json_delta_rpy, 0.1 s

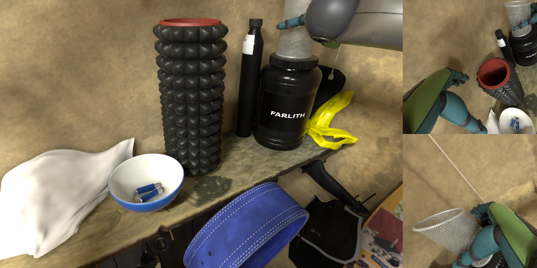R 755 -15 320, 81 54 -24, 55 -83 -1, 96, tips 15 -12 123, 21 106 124, 4 106 125, -13 107 122, -27 101 104. L 473 246 432, 0 0 -100, -99 -16 0, 96, tips 15 12 123, 21 -106 124, 4 -106 125, -13 -107 122, -28 -104 102. Camera 135 29 374, 81 27 -52, 32 -95 0

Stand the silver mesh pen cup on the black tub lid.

{"right": {"position": {"x": -13.2, "y": -8.7, "z": 0.3}}}
